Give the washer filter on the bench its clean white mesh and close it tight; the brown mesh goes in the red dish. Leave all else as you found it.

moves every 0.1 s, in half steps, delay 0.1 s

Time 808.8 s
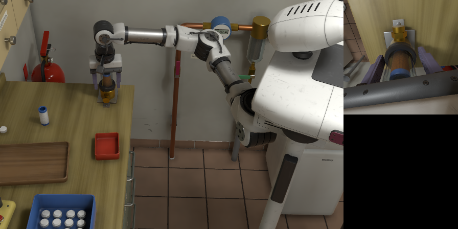C543 R454775580501600500400501495070e543729587

R500500500499616503500
R500500500498616501500
R500500500500616500500
R500500500500616500500
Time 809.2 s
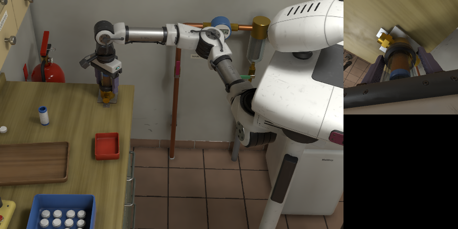C543 R454775580500600500429500570070e544726587

R500500500500614500500
R500500500499614503500
R500498500499616503500
R501500502500616500500
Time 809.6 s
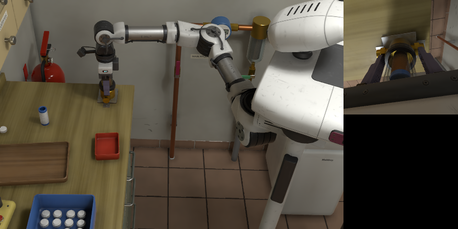C543 R454775580500600500502500600070e544723586

R500500500500616500500
R500500500500616500500
R500500500499616503500
R500500500499616503500
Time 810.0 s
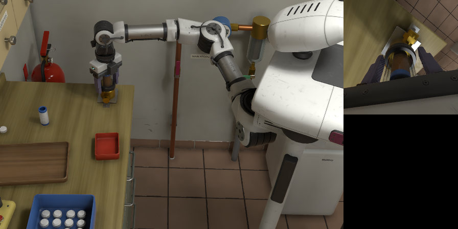C543 R454775580500600500575500566070e544719585

R500500500498616501500e501492497
R500500500500614500500e497510504
R500500500500614500500
R500500500498616501500
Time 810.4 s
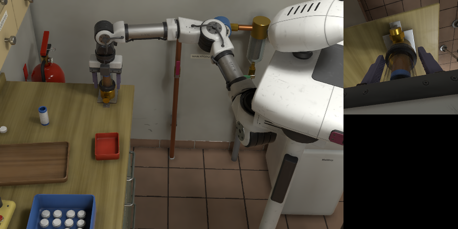C543 R454775580500600500599500490070e545717584

R500500500498616501500e500502500
R500500500500616500500e501508502
R500500500500608500500
R500498500500570500500
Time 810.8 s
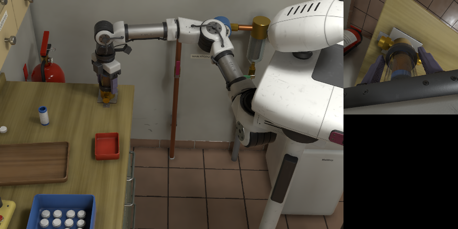C543 R454775580500600500560500420070e545717584

R500500500500528500500
hold
hold
R500500500500500500460
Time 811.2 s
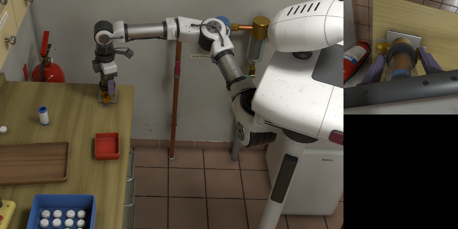C543 R454775580500600500542500409070e544716584

R500500500500500500460
R500500500500500500460
hold
R499498503501500502460
R499498503501500502490
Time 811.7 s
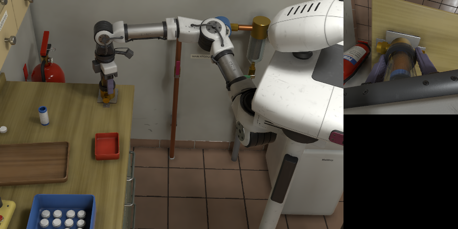C543 R455775580501600500542500409058e544716584

R499498503501492502490
R499498503500454500490
R499498503502412499500
R499498503502390499500
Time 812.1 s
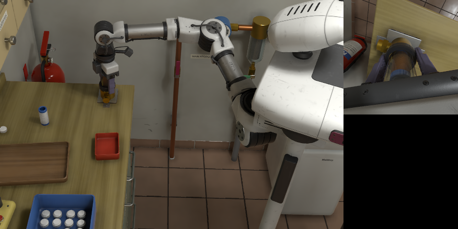C543 R455775580500600500560500420058e544717584

R499498503502384499500
R499498503502384499500
R499498503502384499500
R499498503502384499500
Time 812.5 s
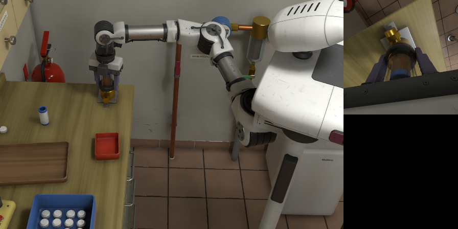C543 R455775580500600500597500478058e544720585

R499498503502382499500
R499498503502382499500
R499498503502384499500
R499498503502384499500
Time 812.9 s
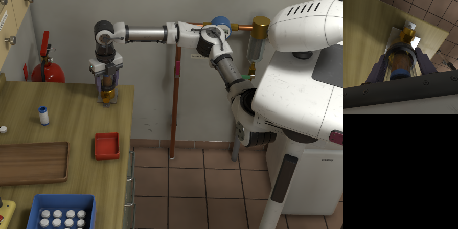C543 R454775580500600499576501565058e544724586

R499498503502384499500
R499498503502382499500
R499498503503382501500
R499498503503384501500
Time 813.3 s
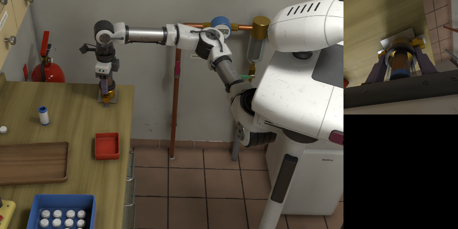C543 R454775580500600499505501600058e544727587

R499498503503384501500
R499498503503384501500
R499498503503384501500
R499498503503384501500
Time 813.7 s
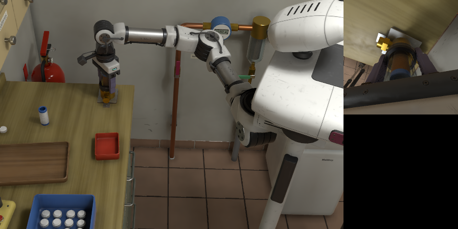C543 R454775580500600499430501572058e543730587

R499498503503384501500
R499498503503384501500
R499498503503384501500
R499498503503382501500
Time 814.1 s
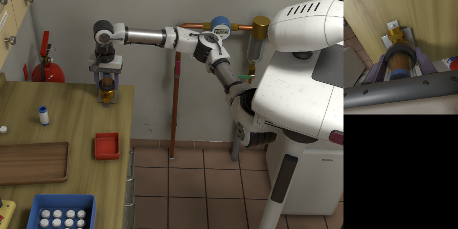C543 R455775580501600499400501498058e542731588

R499498503503382501500
R499498503501384502500
R499498503501384502500e504488500
R499498503501384502500
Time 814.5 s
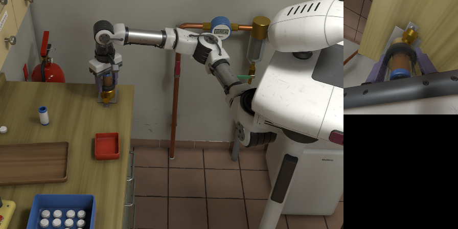C543 R455775580501600499426500433058e542733588

R499498503501392502500
R499498503501430502500
R499498503500470500500
hold
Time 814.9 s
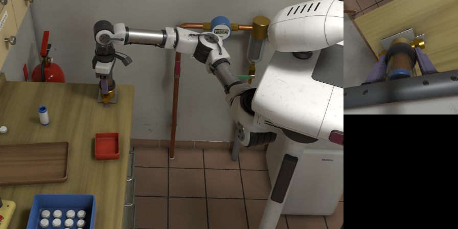C543 R455775580500600500487500401058e543732588

hold
R499498503501500502512
hold
hold
hold
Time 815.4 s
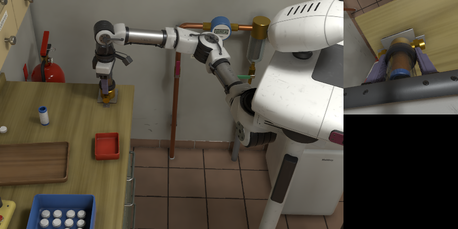C543 R455775580500600500490500401058e543732588

hold
hold
R499500498500508500500
R500500500500546500500
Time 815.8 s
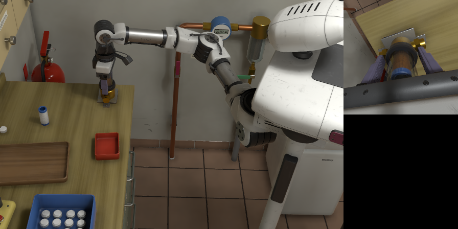C543 R454775581500600500490500401070e543732588

R500500500500588500500
R500500500500610500500
R500500500498614501500
R500500500499616503500
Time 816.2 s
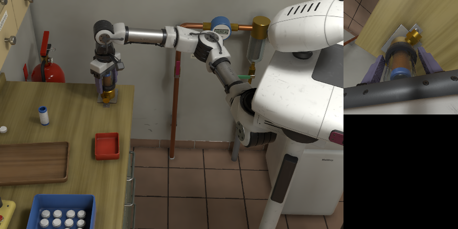C543 R454775580500600500442501418070e543730588

R500500500498616501500
R500500500500616500500
R500500500500616500500
R500500500501614502500
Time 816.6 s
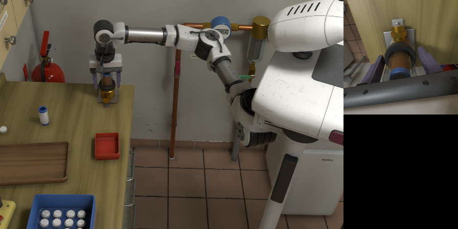C543 R454775580501600500400501497070e543728587

R500500500499614503500
R500500500498616501500
R500500500498616501500
R500500500500616500500
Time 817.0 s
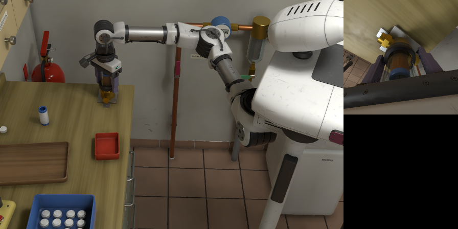C543 R454775580500600499430500571070e544725587

R500500500500614500500
R500498500501614502500
R500500500501616502500
R500500500499616503500
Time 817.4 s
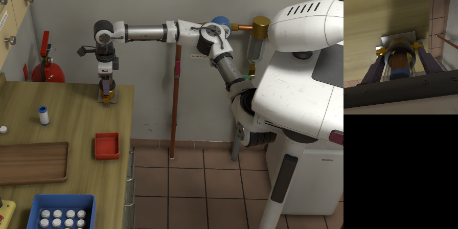C543 R454775580500600500504500600070e544722586

R500500500498616501500
R500500500498616501500
R500500500500614500500
R500500500500614500500e500502500
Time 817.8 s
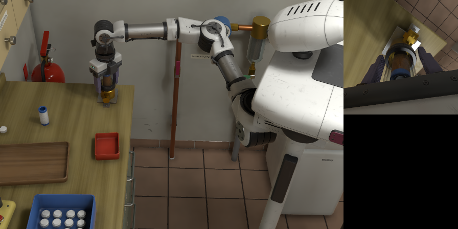C543 R454775580500600500576500565070e545718584

R500500500500616500500
R500500500499616503500e500498500
R500498500501614502500e499506503
R500500500500614500500
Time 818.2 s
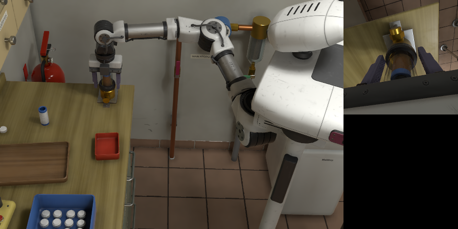C543 R454775580500600500599500489070e545717584

R500502500498616501500
R500500500498616501500
R500498500499608503500e502484495
R500500500500570500500
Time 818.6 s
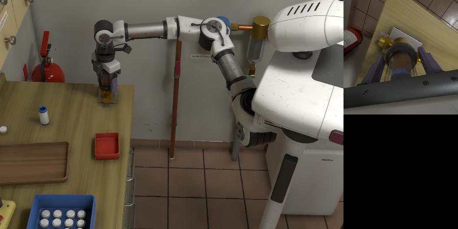C543 R454775580500600500560500420070e545715584

R501502502500528500500
R500500500
hold
hold
hold
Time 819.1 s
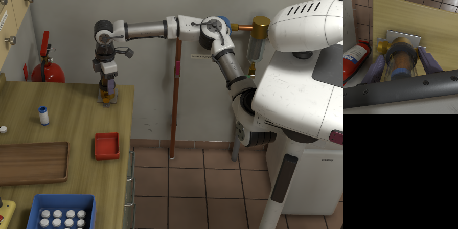C543 R454775580500600500541500409070e545714583

R500500500500500500460
R500500500500500500460
R500500500500500500460
hold
R500500500500500500460
R499500503500500500490
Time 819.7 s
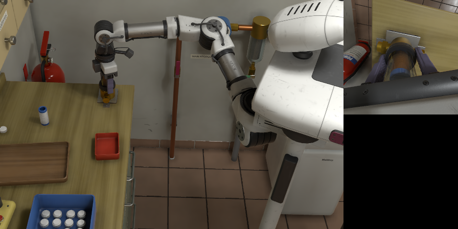C543 R455775580500600500542500409058e545714583

R499500503500476500490
R499500503502432499490
R499498503502398499500
R499498503502386499500
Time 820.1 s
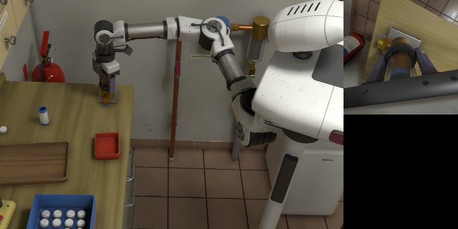C543 R454775580500600500559500419058e545715584

R499498503502384499500
R499498503502384499500
R499498503502384499500
R499498503502384499500
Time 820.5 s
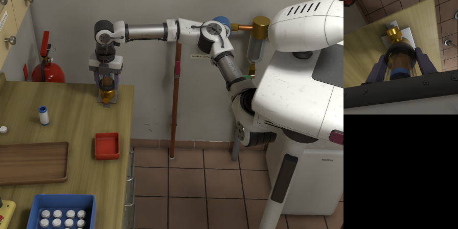C543 R454775580500600500600500497058e545719585

R499498503502382499500
R499498503502382499500
R499498503502384499500
R499498503502384499500
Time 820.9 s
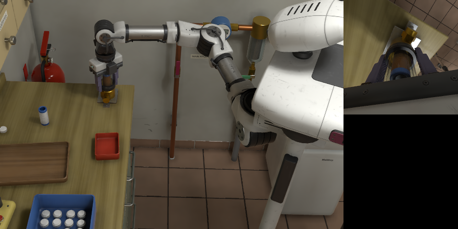C543 R455775580500600499570501572058e544723586

R499498503504384498500
R499498503504384500500
R499498503503384501500
R499498503504382500500
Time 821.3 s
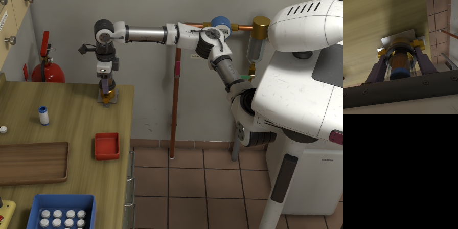C543 R455775580500600498496502600058e544726587

R499498503504384500500
R499498503503384501500
R499500503503384501500
R499500503503384501500
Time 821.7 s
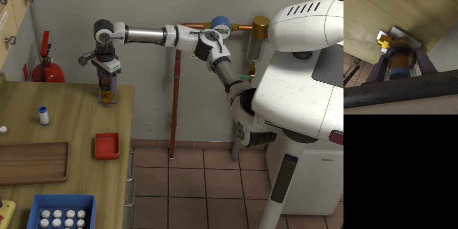C543 R455775580501600499423502564058e543729587

R499500503503386501500
R499500503503386501500
R499500503501384502500
R499500503501384502500
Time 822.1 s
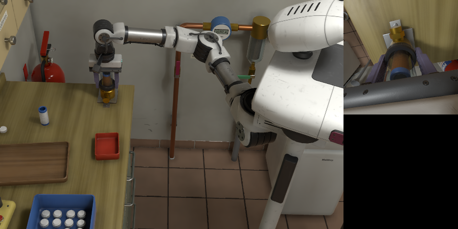C543 R455774580501600499401501488058e542731587

R499500503501384502500
R499500503501386502500
R499500503501386502500
R499500503501384502500
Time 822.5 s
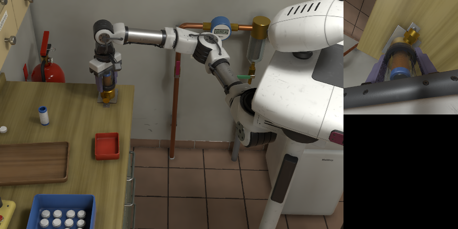C543 R455774580501600500433500426058e542732588

R499500503501408502500
R499500503500452500500
hold
hold
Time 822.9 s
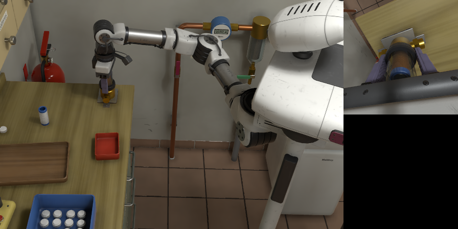C543 R455774580501600500488500401058e542733588

hold
R499500503501502502512
hold
hold
hold
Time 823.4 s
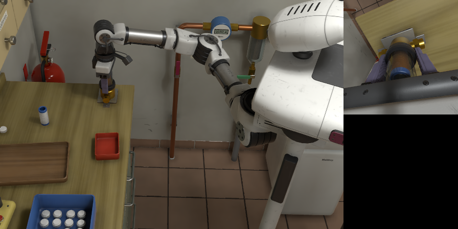C543 R454774580500600500489500401058e542733588

hold
hold
R502500499500524500500
R502500499500568500500
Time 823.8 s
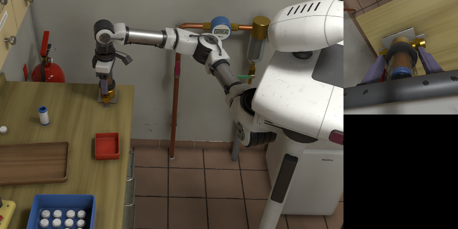C543 R454774581500600500489500401070e542733588

R500500500498602501500e503472496
R499500498498614501500
R500498500498616501500
R500500500500616500500
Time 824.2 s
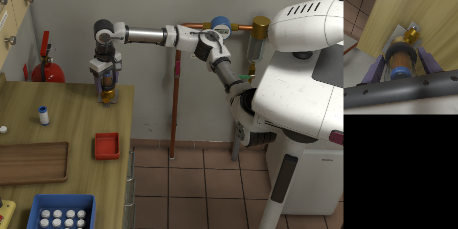C543 R454774580500600500426500432070e543729587

R500500500500614500500
R499500498499614503500
R500500500499616503500
R501500502500616500500
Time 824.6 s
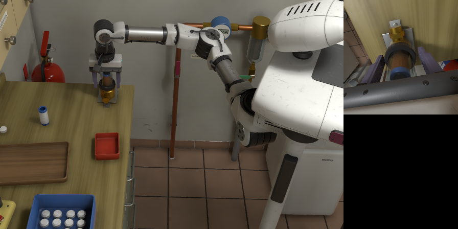C543 R454774580500600500400500508070e543727587

R500500500500614500500
R499500498501614502500
R500500500499616503500
R500498500498616501500e502496499
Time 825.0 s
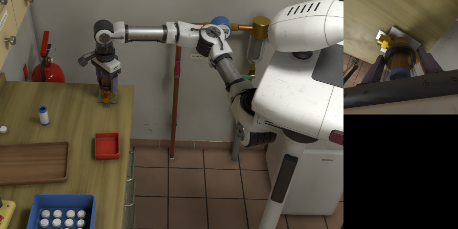C543 R454774580500600500438500578070e544724586

R501500502498616501500
R500502500500614500500
R500500500500614500500
R500500500500616500500
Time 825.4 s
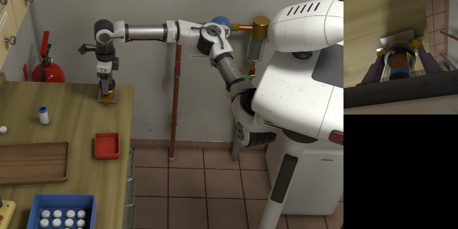C543 R454774580500600500515500599070e544722586

R500500500501616502500
R500500500499614503500
R500498500499614503500
R500500500498616501500e499494498
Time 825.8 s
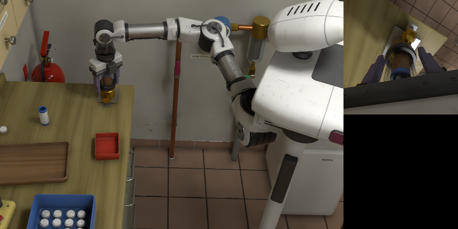C543 R454774580499600500582500557070e545717584

R500500500500616500500e498504501
R500502500500616500500e497512504
R500500500500614500500
R500498500498614501500
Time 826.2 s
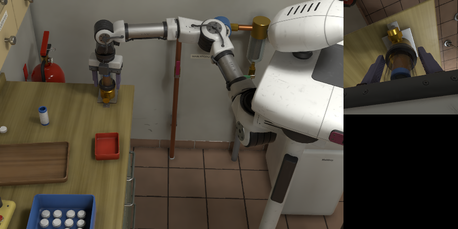C543 R454774580500600500599500488070e545717584

R500498500498616501500
R500500500501616502500
R500500500500590500500
R500500500500546500500
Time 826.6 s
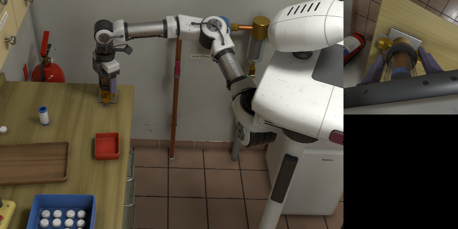C543 R454774580500600501552501414070e545713583

hold
hold
R500500500500500500500
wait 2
R500500500500500500460
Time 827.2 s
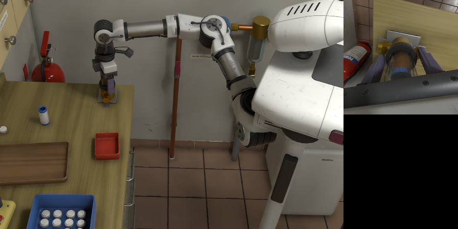C543 R454774580500600500541500409070e544712582

R500500500500500500460
R500500500500500500460
R500500500500500500460
R499498503500500500490
R499498503500500500490
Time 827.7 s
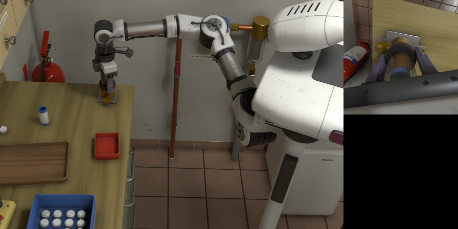C543 R455774580500600500541500409058e544712582

R499498503500478500490
R499498503500438500500
R499496503500406500500
R499496503500396500500
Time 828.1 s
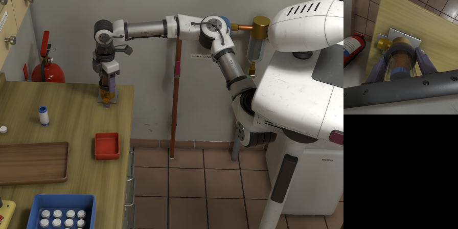C543 R455774580500600500564500424058e545713583

R499494503500394500500e498526510
R499494503502394499500
R499494503502394499500
R499494503502394499500
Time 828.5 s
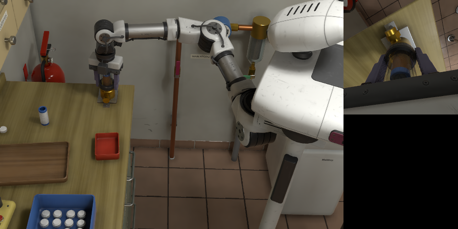C543 R454774580500600500599500488058e545718585

R499494503502394499500
R499494503502394499500
R501494502502394499500
R501494502502394499500
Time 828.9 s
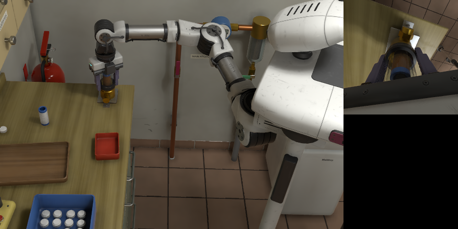C543 R454774580499600499581501558058e544722586

R501494502502394499500
R500496500502394499500
R500502500502418499500
R500502500500458500500
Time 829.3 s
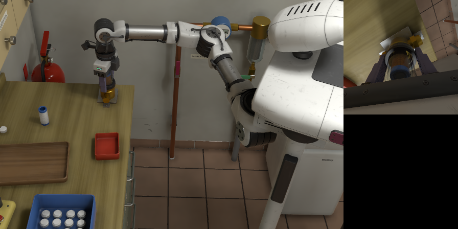C543 R455773580500600500520500598058e544724586

R500500500500488500500
hold
hold
R500500500500500500512
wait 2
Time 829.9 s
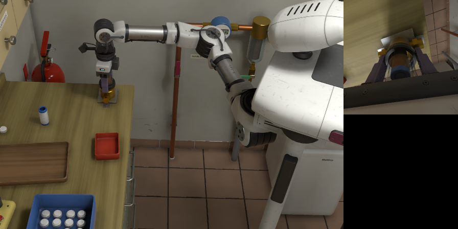C543 R454774580500600500510500600058e544725587

hold
hold
hold
R498500501503504505500
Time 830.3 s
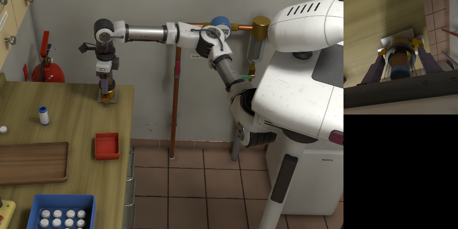C543 R454774580500600500510500600070e544725587

R496498502506508515500
R496494502508510525500
R496494502509514531500
R496494502510514533500
